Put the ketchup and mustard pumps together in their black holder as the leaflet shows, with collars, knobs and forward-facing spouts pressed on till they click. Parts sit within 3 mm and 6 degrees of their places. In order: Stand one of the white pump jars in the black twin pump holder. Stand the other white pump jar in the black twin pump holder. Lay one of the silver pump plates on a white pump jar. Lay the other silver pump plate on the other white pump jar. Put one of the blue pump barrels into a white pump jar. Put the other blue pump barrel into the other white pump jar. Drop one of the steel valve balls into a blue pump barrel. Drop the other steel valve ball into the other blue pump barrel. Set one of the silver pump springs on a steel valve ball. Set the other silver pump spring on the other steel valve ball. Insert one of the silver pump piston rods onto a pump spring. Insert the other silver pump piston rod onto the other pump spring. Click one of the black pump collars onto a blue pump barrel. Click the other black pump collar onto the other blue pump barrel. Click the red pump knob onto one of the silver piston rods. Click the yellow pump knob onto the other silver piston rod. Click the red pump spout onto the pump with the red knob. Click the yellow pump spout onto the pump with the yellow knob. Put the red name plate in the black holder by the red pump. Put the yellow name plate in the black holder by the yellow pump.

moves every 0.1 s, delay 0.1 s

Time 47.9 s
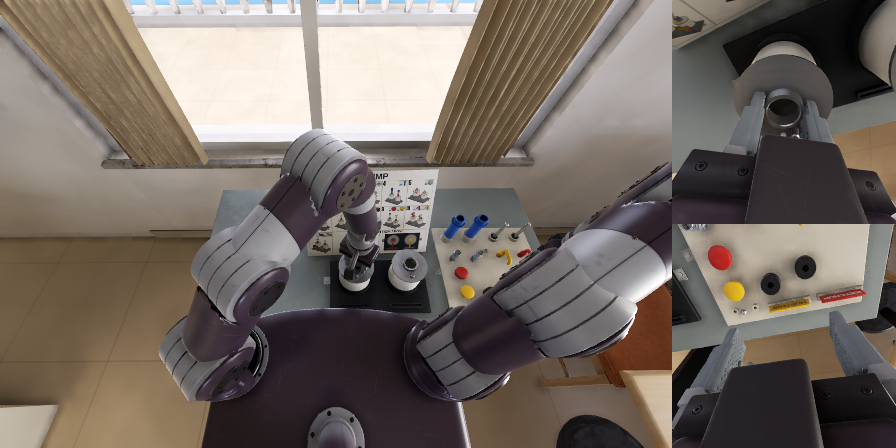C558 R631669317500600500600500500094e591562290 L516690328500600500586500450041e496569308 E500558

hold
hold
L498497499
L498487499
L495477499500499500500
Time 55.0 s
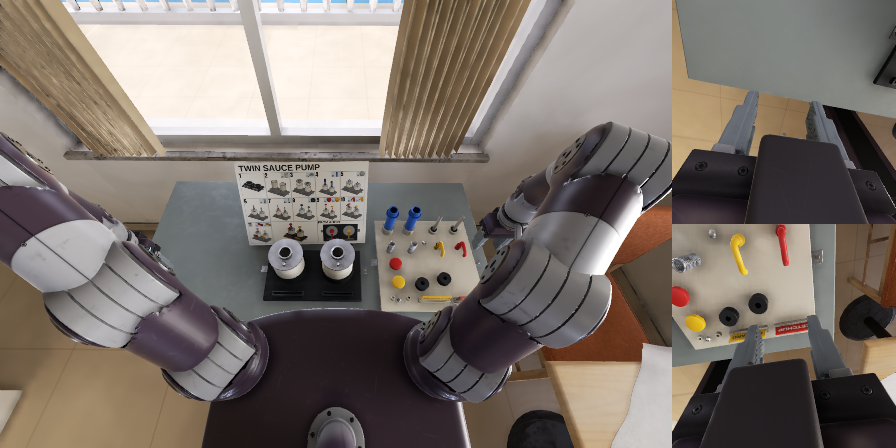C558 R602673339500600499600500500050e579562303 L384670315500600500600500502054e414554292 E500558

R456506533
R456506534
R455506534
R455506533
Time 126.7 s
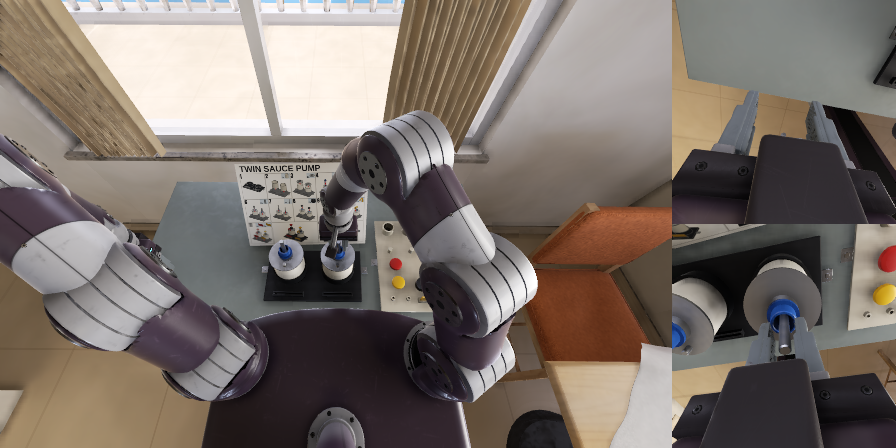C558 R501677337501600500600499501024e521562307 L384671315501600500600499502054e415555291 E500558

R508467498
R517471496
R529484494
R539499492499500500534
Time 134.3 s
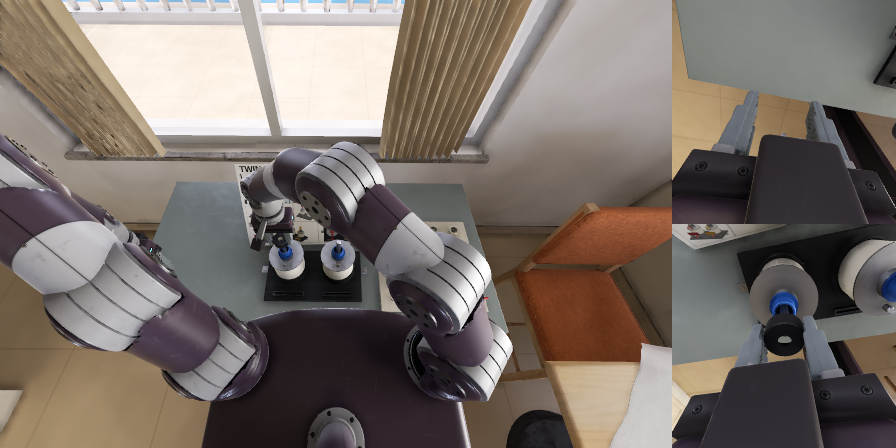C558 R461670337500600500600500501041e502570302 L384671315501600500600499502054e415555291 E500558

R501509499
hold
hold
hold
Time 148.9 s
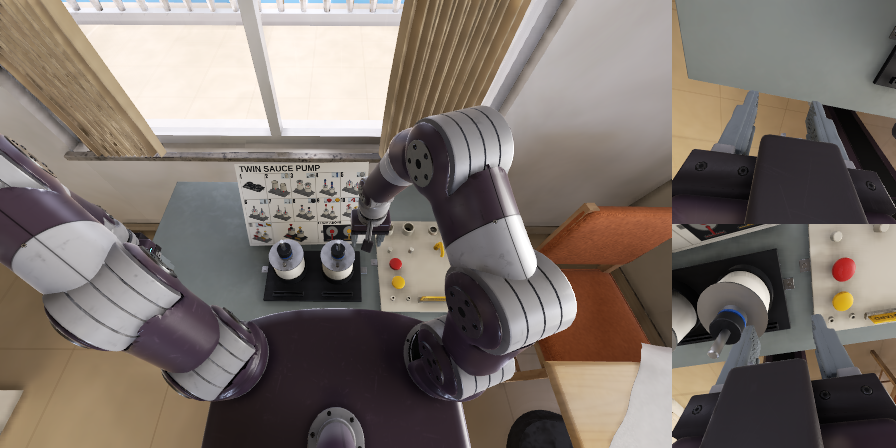C558 R523675339500600500600500501059e534559306 L384670315501600500600499502054e414555291 E500558

R540544501
R540543500
R539542500
R536540501
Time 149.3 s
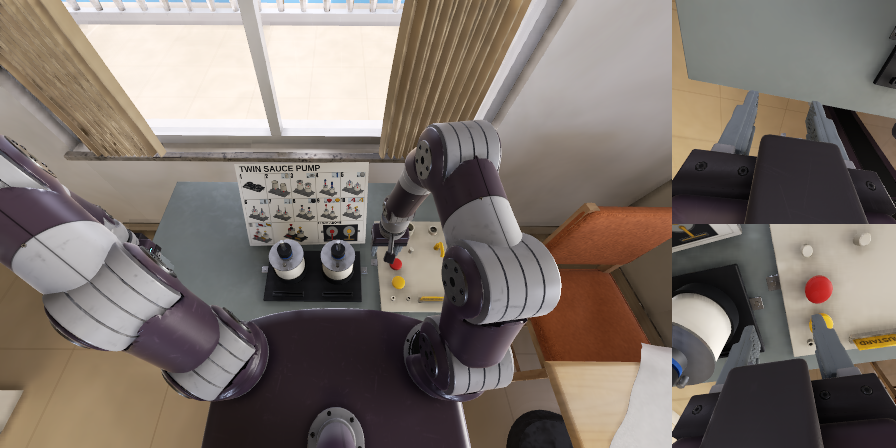C558 R538694340500600499600500501059e542572317 L384671315501600500600499503054e414555291 E500558

R529532500
R521523500
R512512500
R505504499
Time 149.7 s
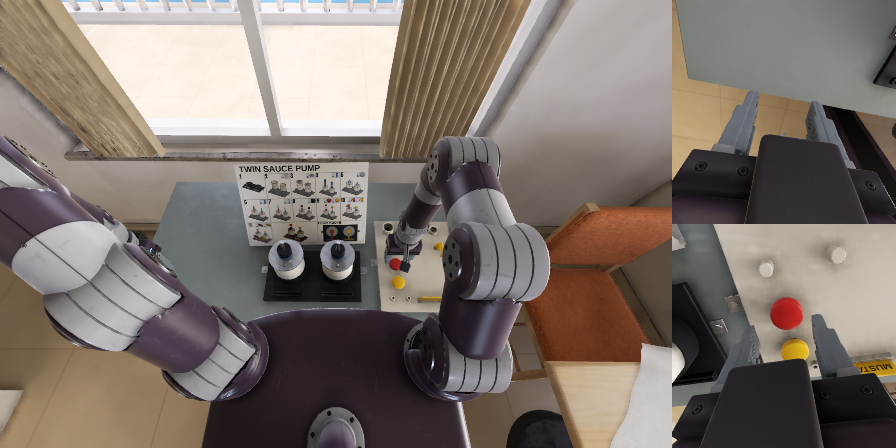C558 R549706341500600500600500501059e550583324 L384670315500600500600500503054e414555291 E500558

R502500499500500500500
hold
hold
R499510500
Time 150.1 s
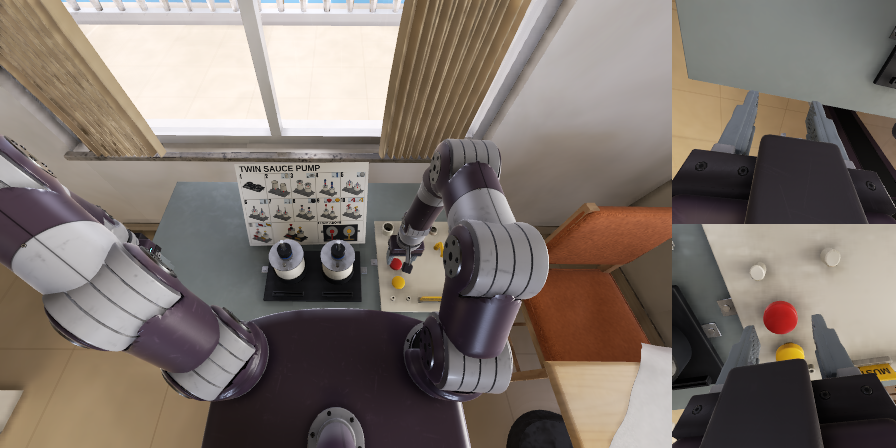C558 R552709341500600500600500501059e552585324 L384671315501600500600499503054e414555291 E500558

R497520500
R498523499
R500519499
R500511498
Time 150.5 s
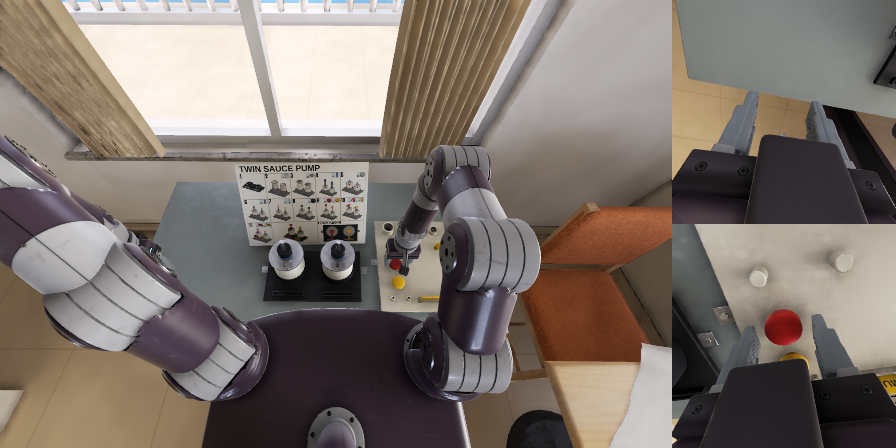C558 R551715342500600499600500501059e551591327 L384671315500600500600500502054e414555291 E500558

hold
hold
R501499499500500500460
R501499499500500500460
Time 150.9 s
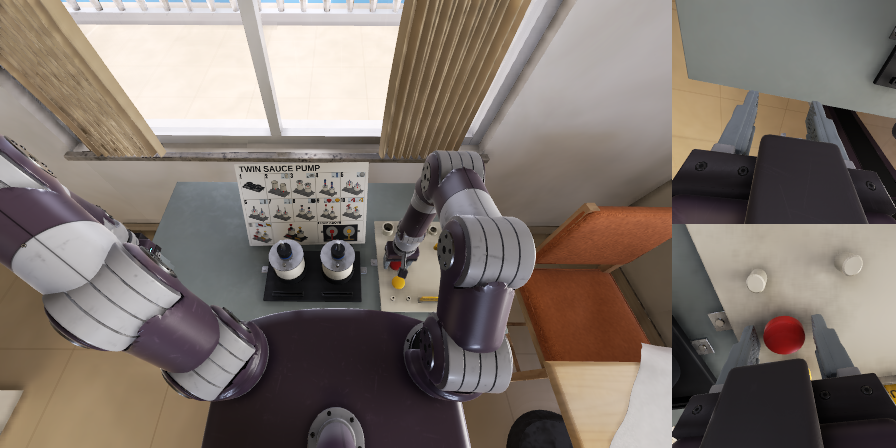C558 R550718341500600500600500501059e551593328 L384671315500600500600500503054e414555291 E500558

R501499500500500500460
R501499500501500500490
R501500499501500500490
R501500499500500500490
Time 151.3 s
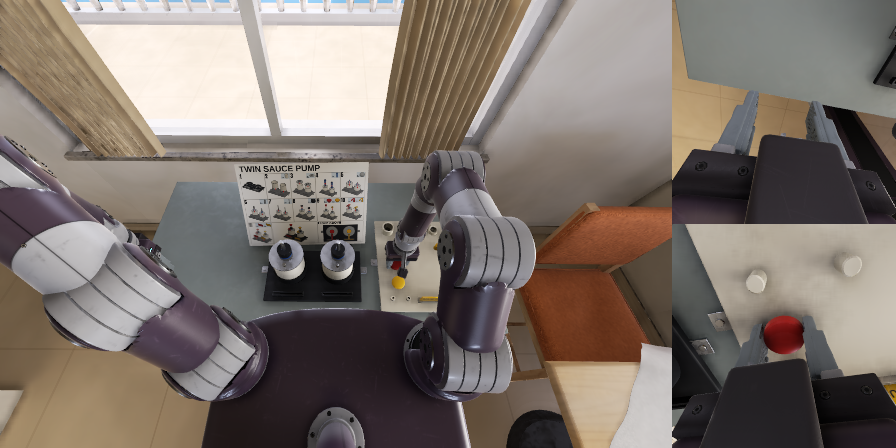C558 R551718341500600500600500501040e551593327 L384671315500600500600500502054e414555291 E500558

R500499499
hold
hold
hold
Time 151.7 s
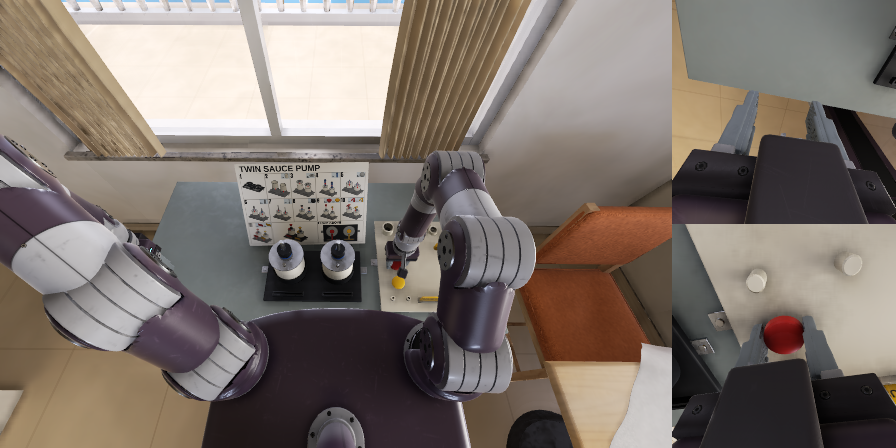C558 R551718341500600500600500501040e551593327 L384671315500600500600500503054e414555291 E500558

hold
R499486499
R494472500
R484462500
R475459499
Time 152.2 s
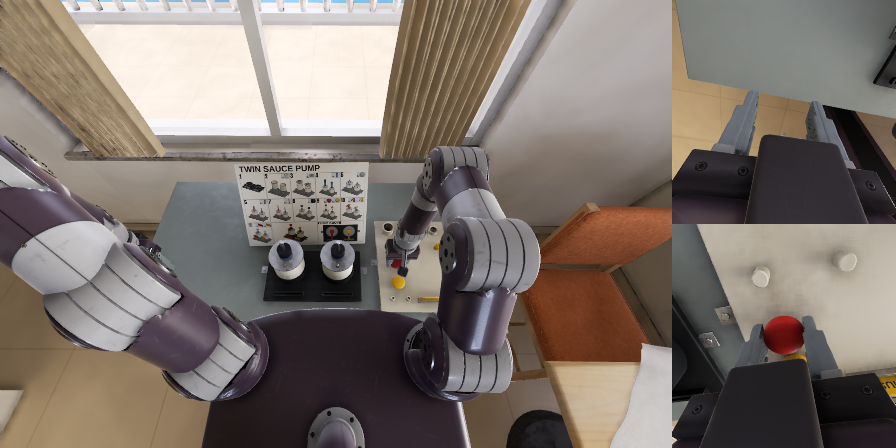C558 R549713341500600500600500501040e550588326 L384671315500600500600500502054e414555291 E500558

R469456499
R467454499
R466453499
R466453499
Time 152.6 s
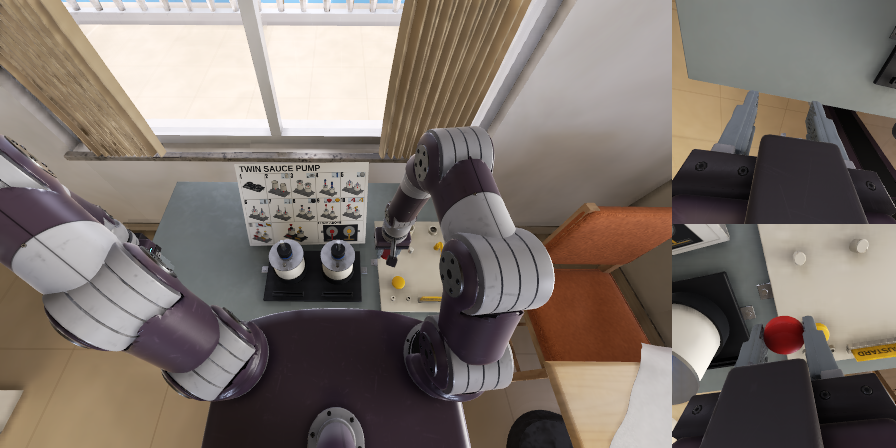C558 R538695341501600501600499501040e541573318 L384671315501600500600499502054e414555291 E500558

R466453499
R466453500
R464455500
R460459499
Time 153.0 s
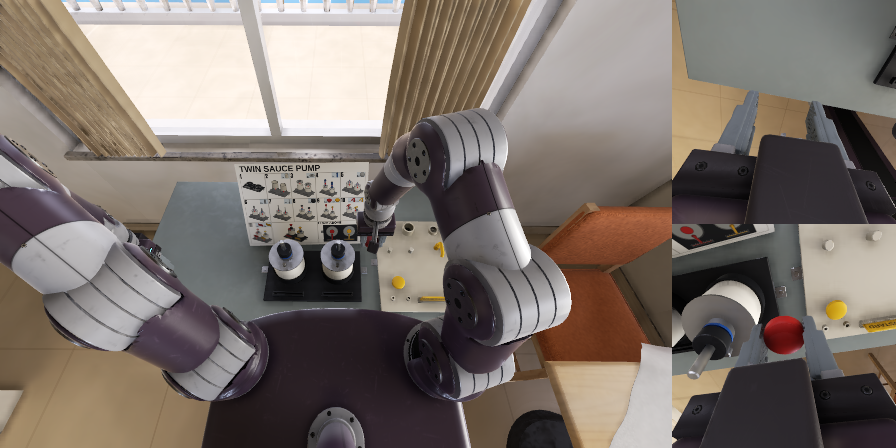C558 R523676341501600501600499501040e534559307 L384671315500600500600500503054e414555291 E500558

R454469499
R448479499
R444489499500500500500
R443494498
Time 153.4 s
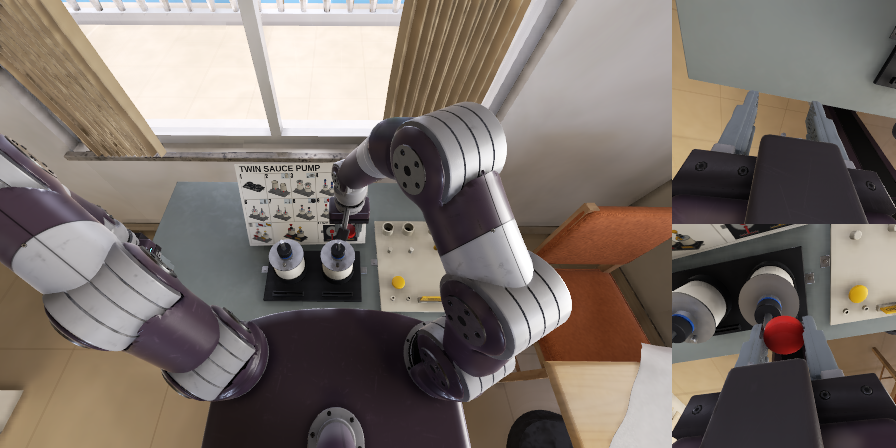C558 R505662340501600500600499501040e527555300 L384671315500600500600500502054e414555292 E500558

R443497498
R443498498
R444498498
R447498498
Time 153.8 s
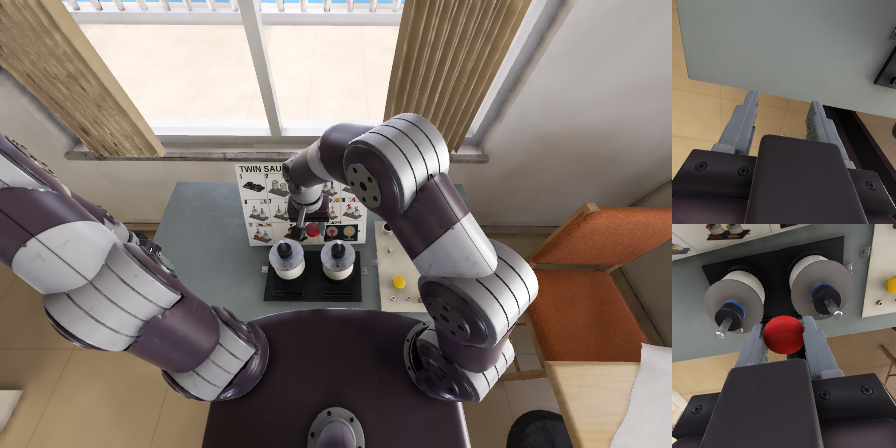C558 R481661340502600500600498501040e515559300 L384671315500600500600500502054e415555291 E500558

R457498498
R469499499
R484499499
hold
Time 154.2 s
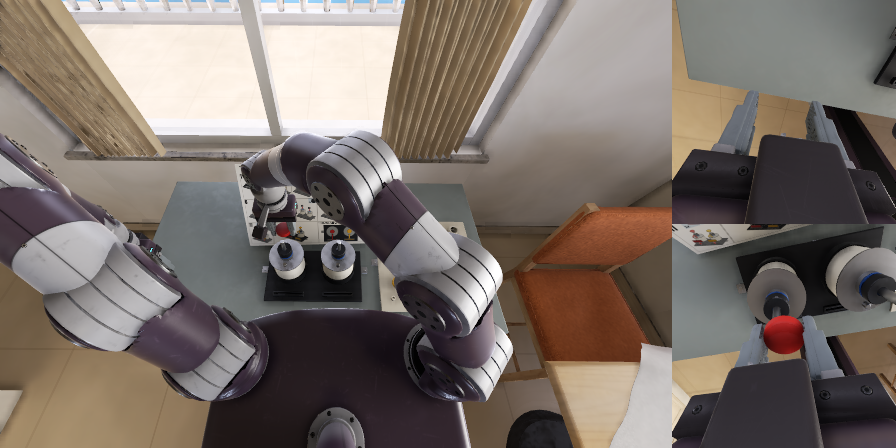C558 R463660339501600500600499501040e506565301 L384671315500600500600500502054e415555291 E500558

hold
hold
R501506495
R500513491
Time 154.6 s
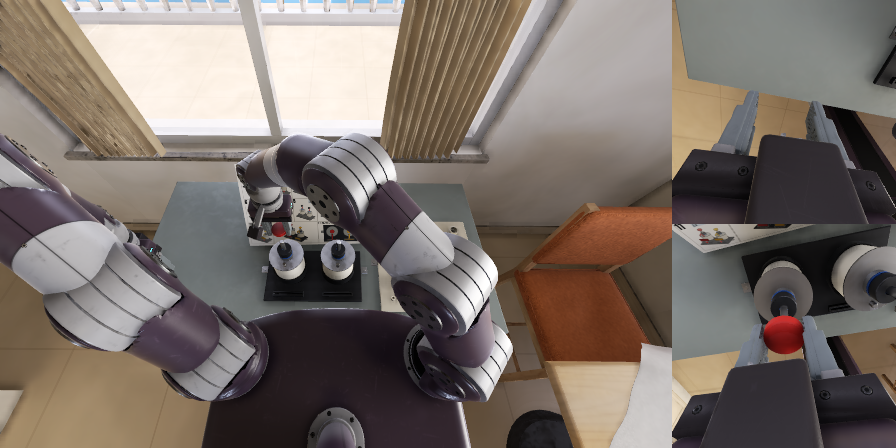C558 R461660339501600500600499501040e505566301 L384670315500600500600500502054e415555291 E500558

R501515491
R501513493
R501510496
R501507498
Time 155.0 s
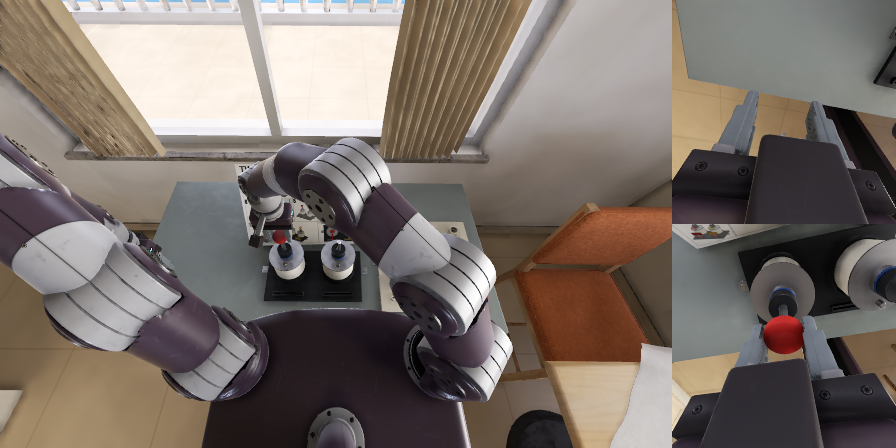C558 R461666336501600500600499501040e503567301 L384671315501600500600499503054e415555291 E500558

R501503499
hold
R501499499
hold
R501500499
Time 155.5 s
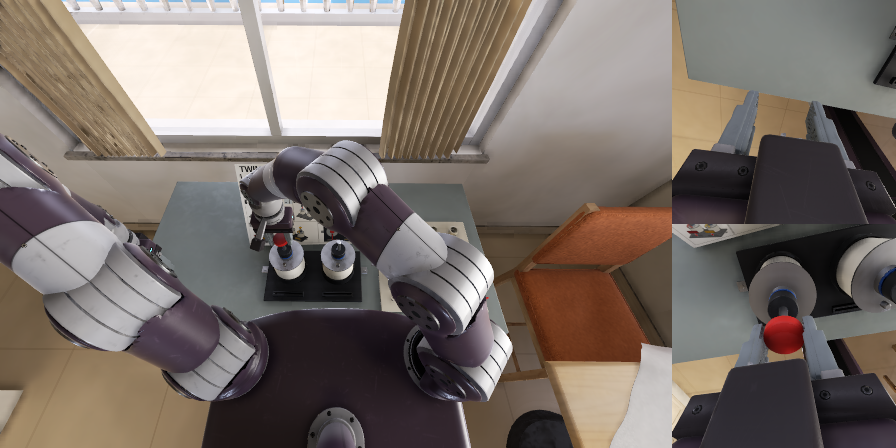C558 R461668336501600500600499501040e503569301 L384671315501600500600499502054e415555291 E500558

R501503499
R501506499
R501508499
R501508499
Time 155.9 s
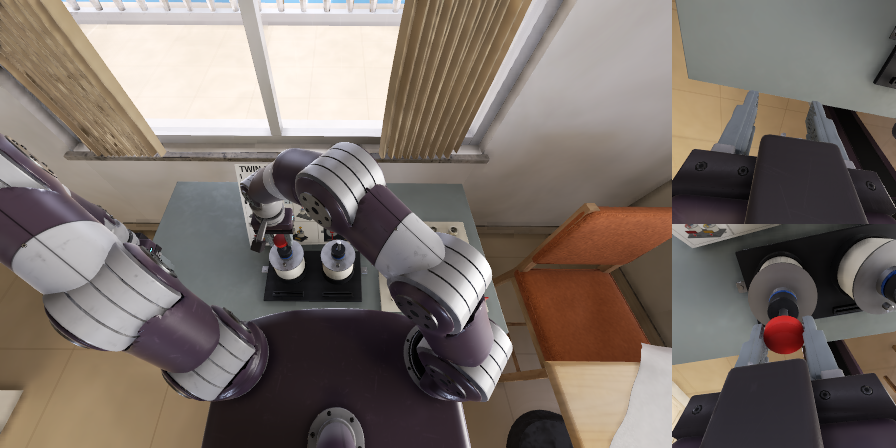C558 R461670336501600500600499501040e502569302 L384671315501600500600499502054e415555291 E500558

R502508499
R502508499500500500500
hold
R502507499
R502506499
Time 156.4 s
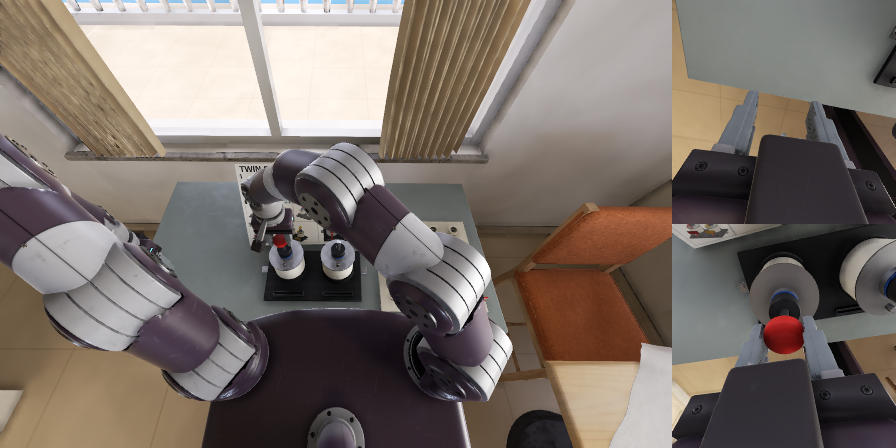C558 R461670337500600500600500501040e502570303 L384671315500600500600500503054e414555292 E500558

R502503499
R502500499500500500514
hold
R501499499
hold
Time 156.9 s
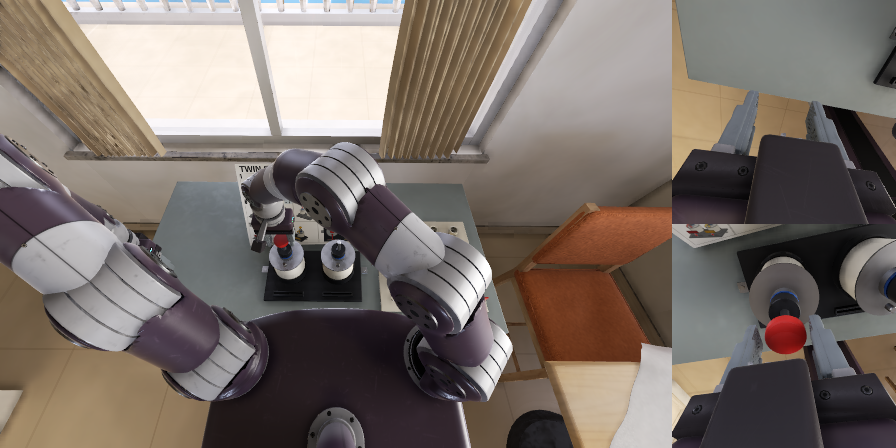C558 R461670336500600500600500501054e502570302 L384671315501600500600499503054e415555291 E500558

R501497499
R502489499
R503480499
R511479498
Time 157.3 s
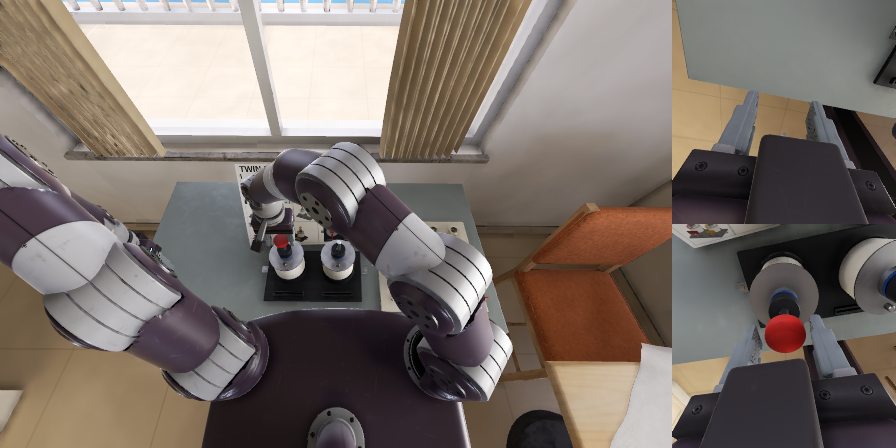C558 R461669336500600500600500501054e503569302 L384671315501600500600499502054e415555291 E500558

R521483496500500499504
R536489494
R547494493
R554499492
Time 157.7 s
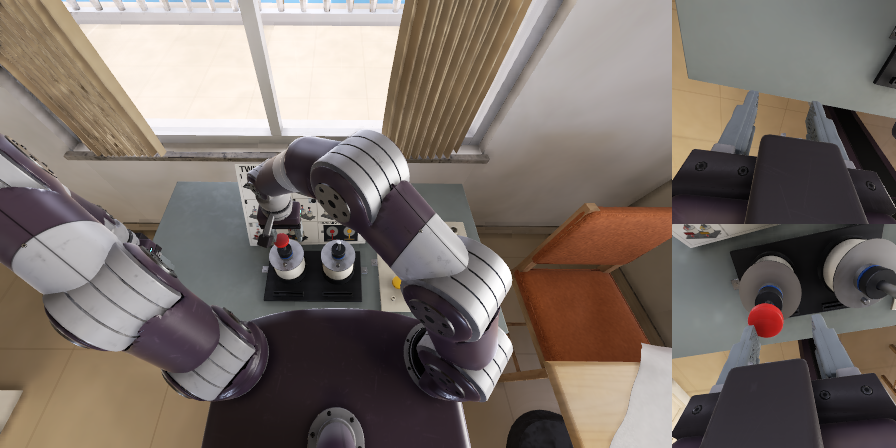C558 R469662335500600500600500501058e509562299 L384671315501600500600499502054e415555291 E500558

R556502491
R556504491
R555504491
R555506491
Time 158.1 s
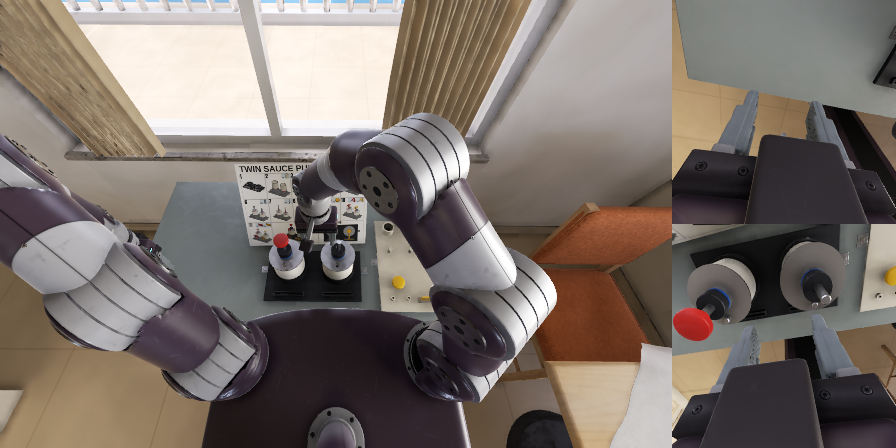C558 R491663333500600500600500501058e521555296 L384671315501600500600499503054e414555291 E500558

R555509491
R552517492499500500500
R549524492
R544533493500500499500
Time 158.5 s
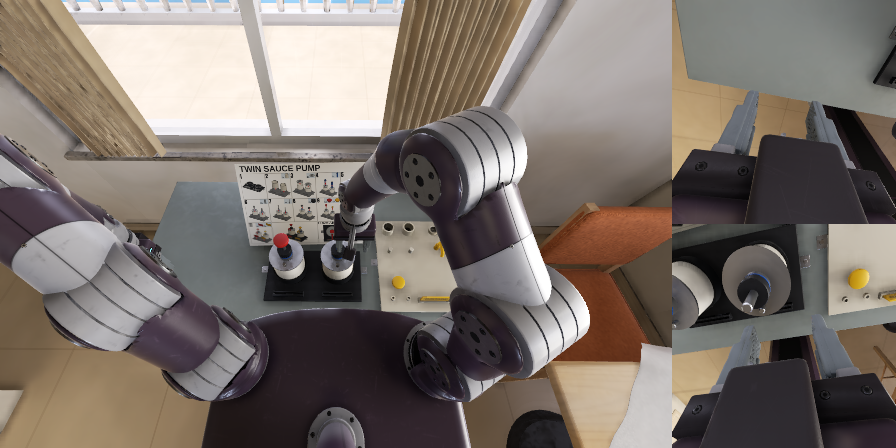C558 R513667330499600500600501501058e531553296 L384670315501600500600499503054e414555292 E500558

R540538493
R537541493
R536542493
R536542493
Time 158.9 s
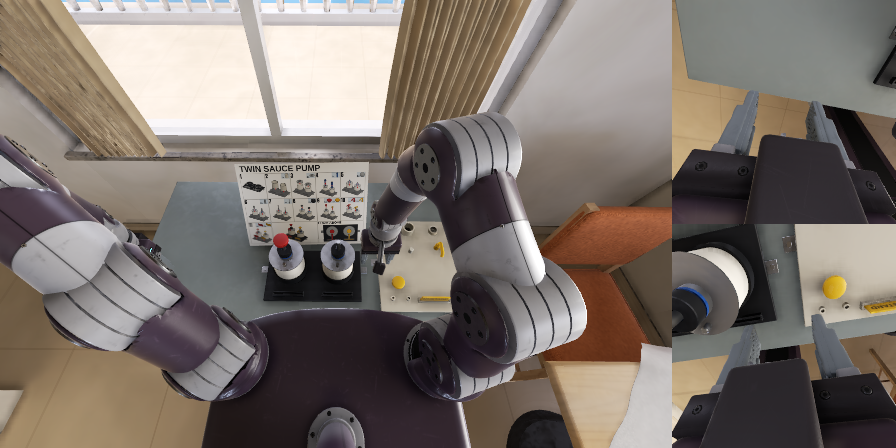C558 R529682328500600500600500501058e537560305 L384671315501600500600499503054e414555291 E500558

R536541494
R535540494
R532537494
R526529496
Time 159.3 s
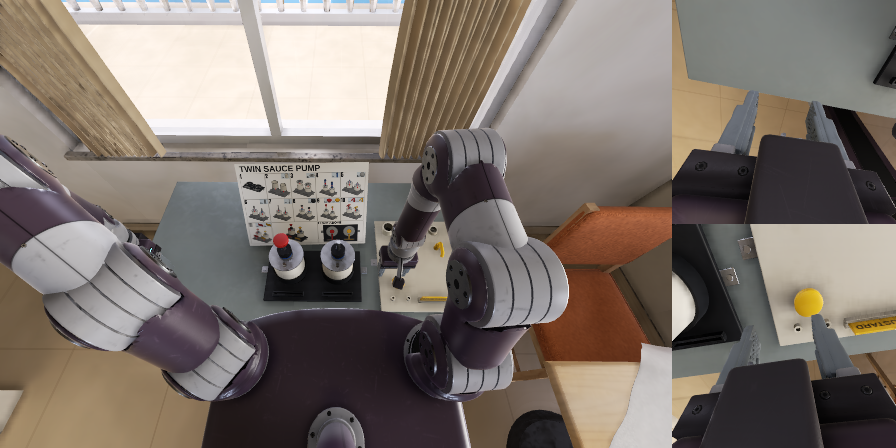C558 R544700326500600500600500501058e545574316 L384671315501600500600499502054e414555291 E500558

R519519497
R510510499
R504503500500500500500
hold
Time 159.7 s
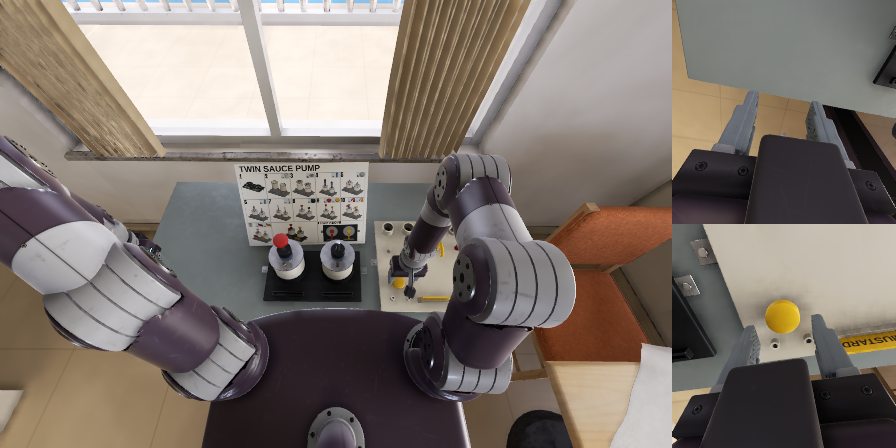C558 R552709325500600500600500501058e551584315 L384670315500600500600500503054e414555291 E500558

hold
hold
R500509499
R499519499
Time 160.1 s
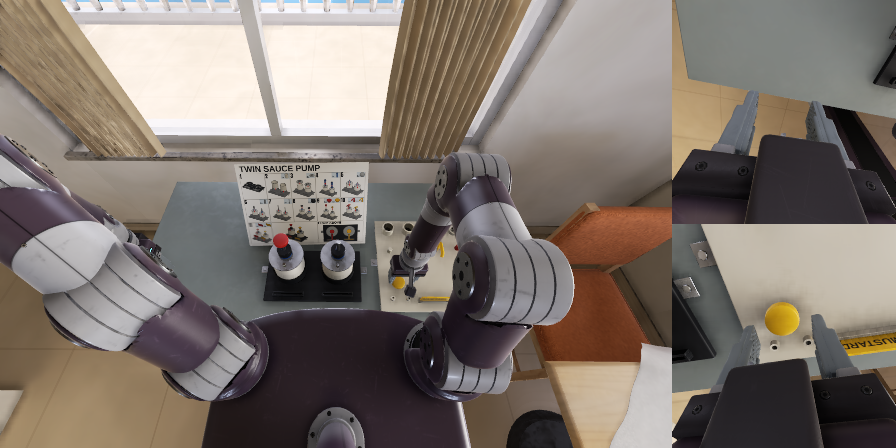C558 R552709325500600500600500501058e552584316 L384671315501600500600500502054e414555291 E500558

R499522499
R500518500
R501510499
hold
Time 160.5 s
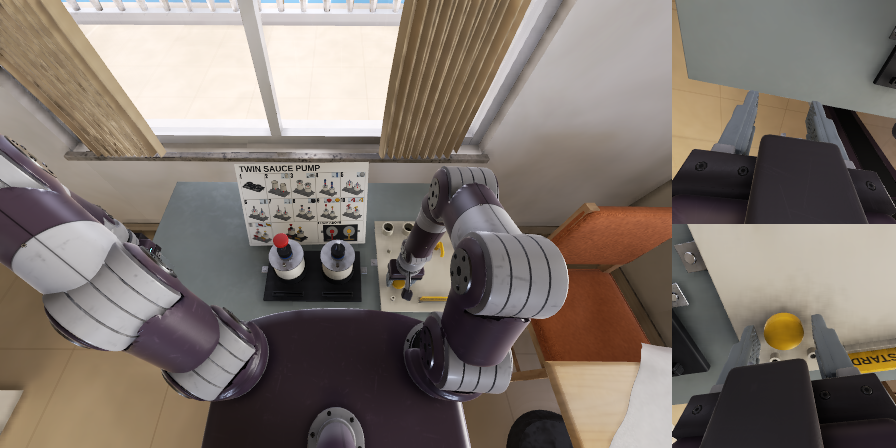C558 R551717325500600499600500501058e551592316 L384671315500600500600500502054e414555291 E500558

hold
R500499500501500500460
R500499500500500500460
R501499499500500500460
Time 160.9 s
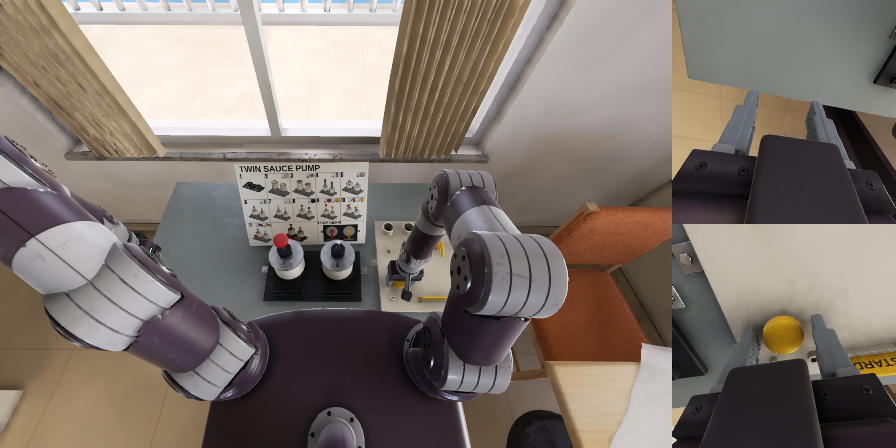C558 R551718325500600500600500501058e551593316 L384671315500600500600500503054e414555291 E500558

R501500499500500500490
R501500499500500500490
R500499499500500500490
hold
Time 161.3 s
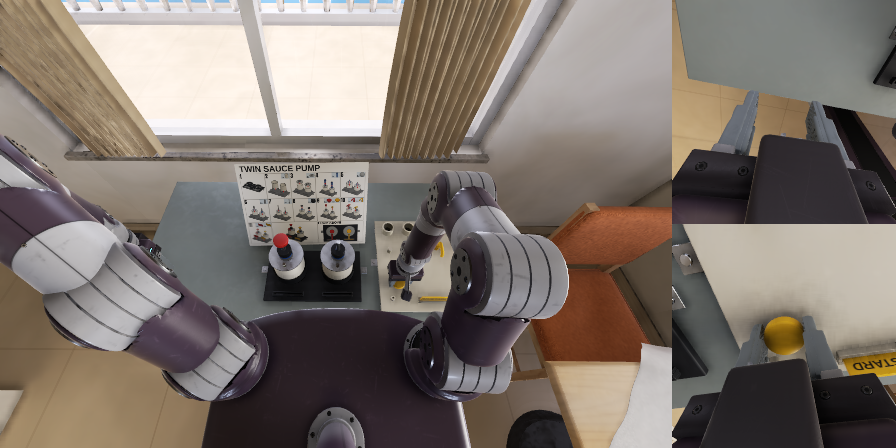C558 R551718325501600500600499501040e551593315 L384671315500600500600500502054e414555291 E500558

hold
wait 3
R499487500
R495474501
R485465504
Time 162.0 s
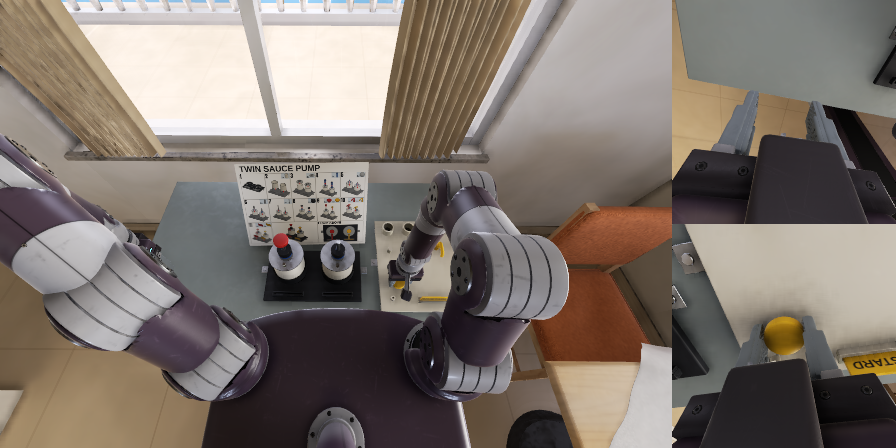C558 R551716325501600500600499501040e551591315 L384671315500600500600500502054e414555291 E500558

R475462507e479463509 Le501500500
R469459509e475461505 Le501500500
R467458508
R466458508
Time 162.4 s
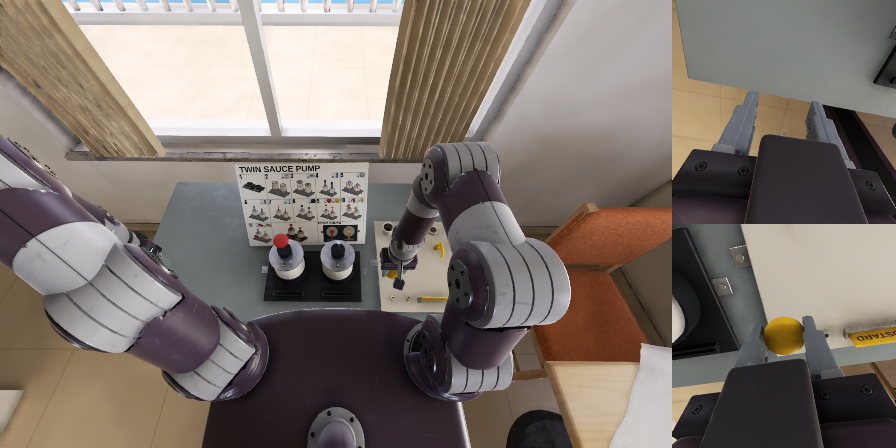C558 R542701329501600500600499501040e543576315 L384671315500600500600500502054e414556291 E500558

R466457509
R466456509
R465456510
R465456510
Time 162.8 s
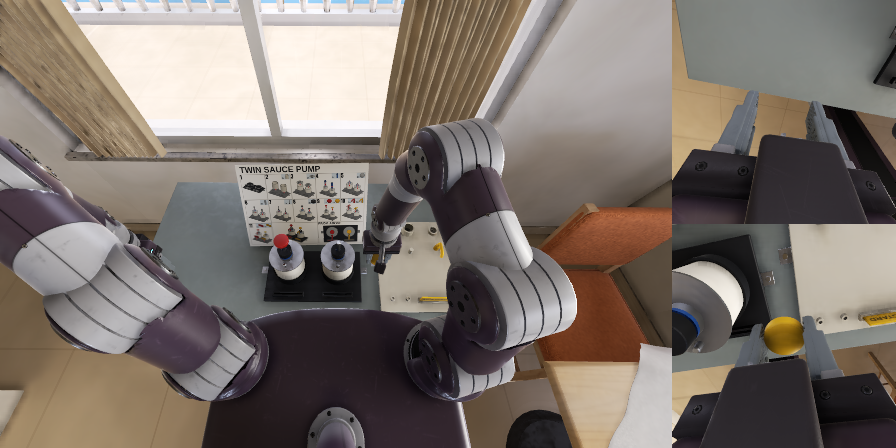C558 R528684332501600500600499501040e535563307 L384672315501600500600499503054e414556291 E500558

R465457510
R463462511500500500500
R461469512
R466479510
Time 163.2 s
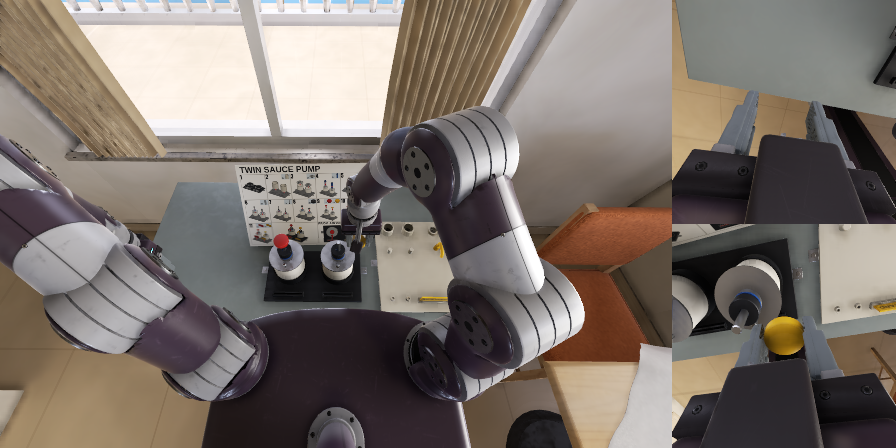C558 R515668336501600500600499501040e531554299 L384672315500600500600500502054e414556291 E500558

R474487507
R486494504
hold
hold
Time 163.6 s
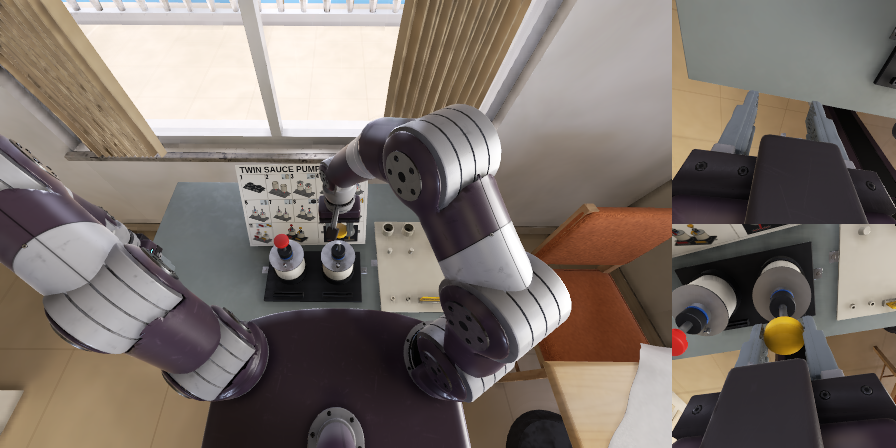C558 R502660339501600500600499501040e527554299 L384672315501600500600500503054e415556291 E500558

hold
R501507495
R501514492
R501517492
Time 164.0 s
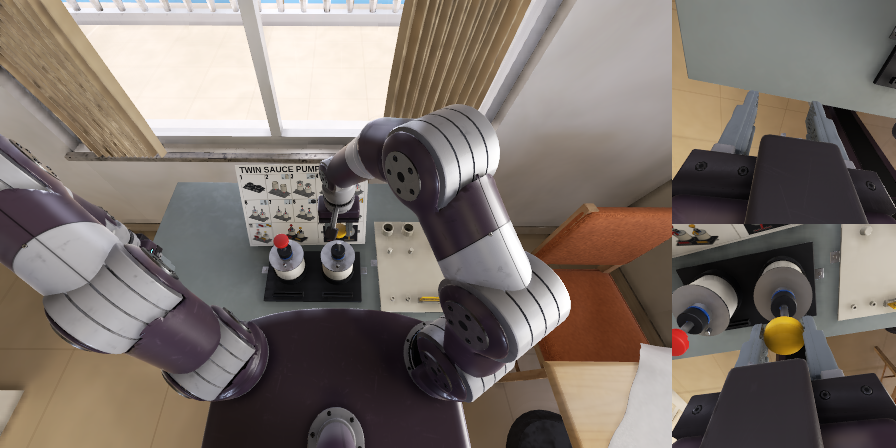C558 R501661339501600500600499501040e526555299 L384671315500600500600500503054e414556291 E500558

R501514494
R502511496
R502508498
R501504499
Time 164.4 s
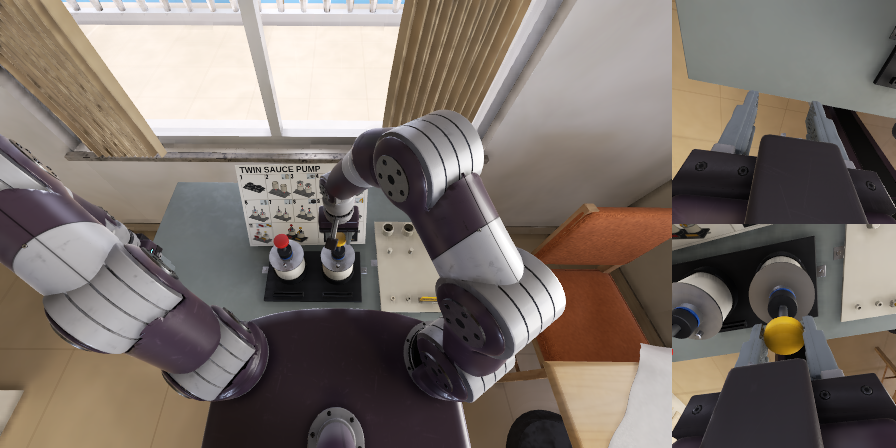C558 R501668337501600500600499501040e524557300 L384672315501600500600499503054e415556291 E500558

hold
hold
hold
R501503499
R501507499
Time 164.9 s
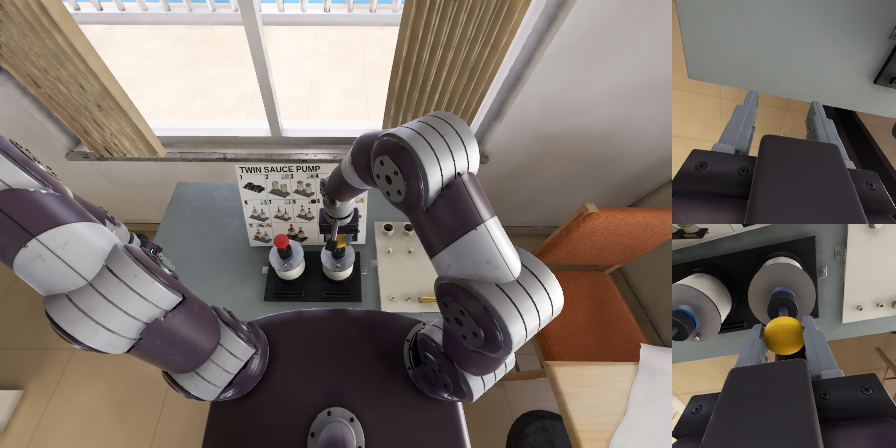C558 R501669337501600500600499501040e524558301 L384671315501600500600499503054e415556291 E500558

R500509499
R500508499
R502508498
hold
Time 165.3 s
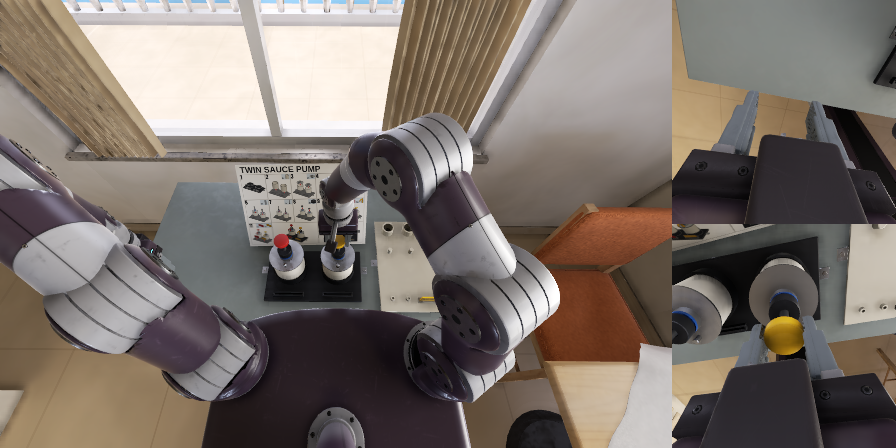C558 R501671337500600500600500501040e523559303 L384672315501600500600499502054e415556292 E500558

hold
R502503499
R501500498499500500514
R501499498
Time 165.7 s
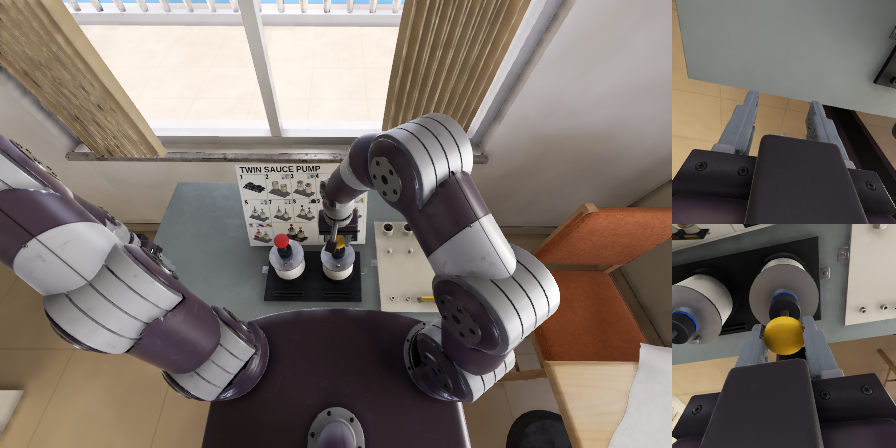C558 R501671337500600500600500501040e523559303 L384672315501600500600499502054e415556292 E500558

hold
hold
R501497499
R501488499
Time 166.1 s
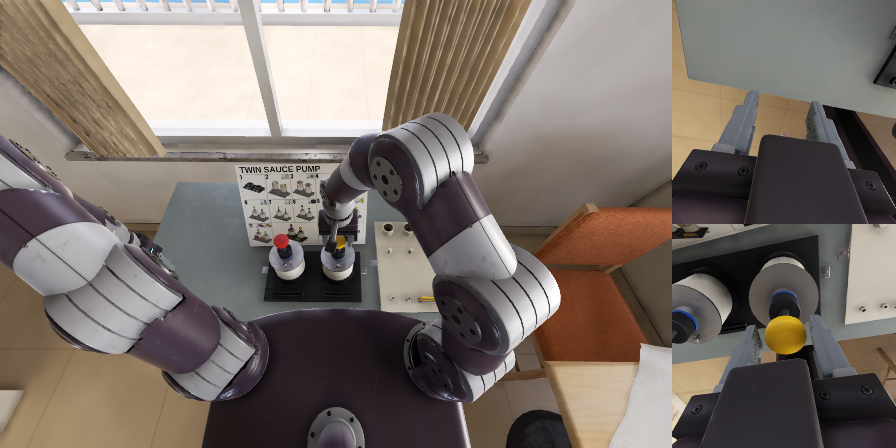C558 R501671337500600500600500501054e523559302 L384671315501600500600499502054e415556291 E500558

R503478500
R512476501
R523481503501500500476
R537493505
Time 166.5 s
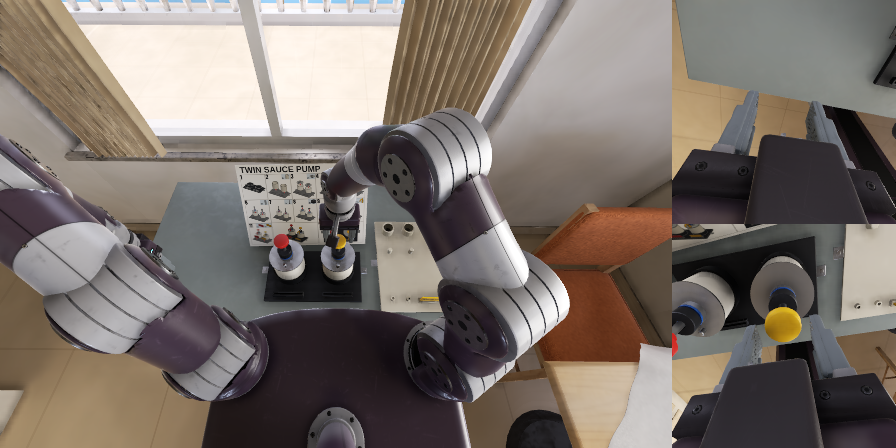C558 R503664337500600500600500501054e527555299 L384672315501600500600499503054e415556291 E500558

R548504507
R554514507
R554519507
R554522507501500499500
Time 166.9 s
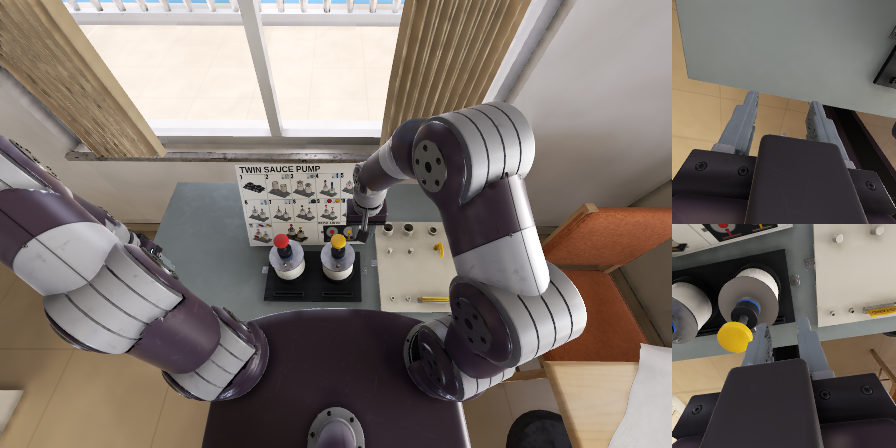C558 R520665340499600500600501501030e535554300 L384671315501600500600499503054e414556291 E500558

R554523508
R554522508502500499500
R555522507
R555522507
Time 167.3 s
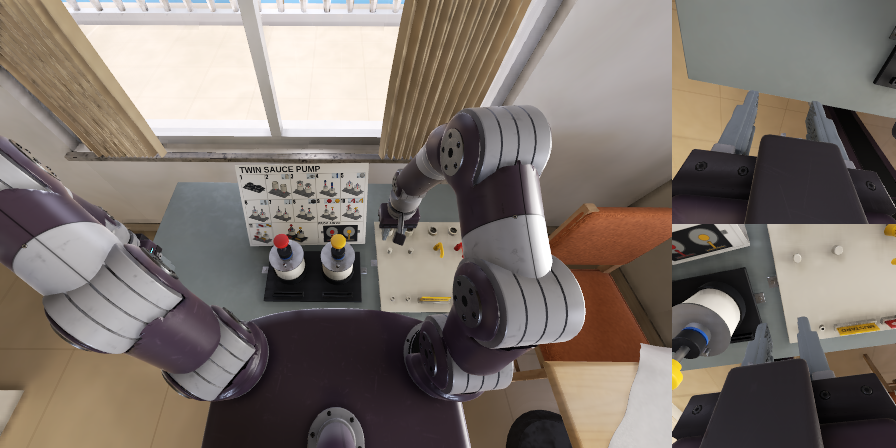C558 R539673344499600501600501501030e545559307 L384671315501600500600499503054e414556291 E500558

R554523507501501499500
R554523507
R554523507502500499500
R554523508
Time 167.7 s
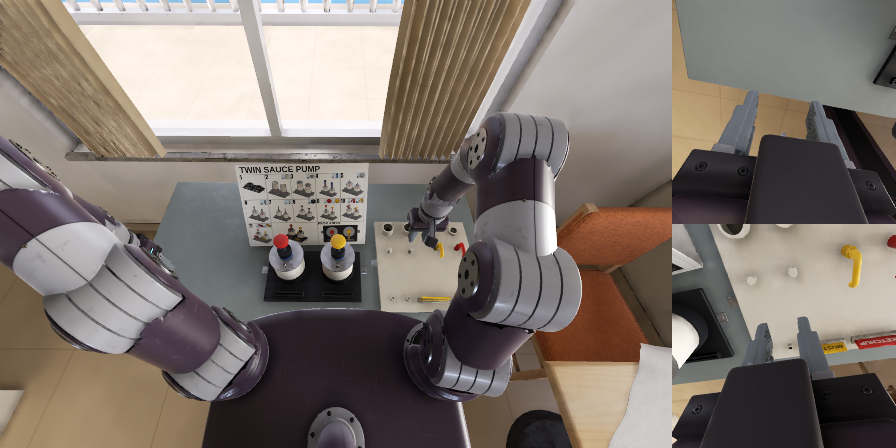C558 R563683348499600502600501501030e559566314 L384671315501600500600499502054e414556291 E500558

R554523508
R554523508
R554523507501501499500
R552522507
